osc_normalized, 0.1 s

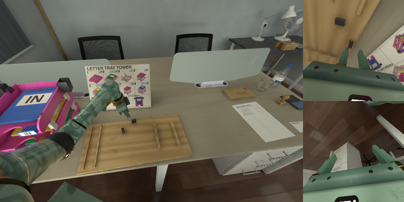R 169 -326 725, 41 0 -91, -2 100 -1, 110. L 528 322 850, 18 -18 -97, 77 64 3, 29. Base. Head 20 44. Camera 134 28 1405, 68 25 -69, 34 -94 0

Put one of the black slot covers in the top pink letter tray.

[0.000, 0.000, 0.000, 0.000, 0.000, 0.000, -1.00, 0.034, -0.048, -0.039, 0.001, 0.013, -0.049, 0.47, 0.000, 0.000, 0.000, 0.000, 0.000]
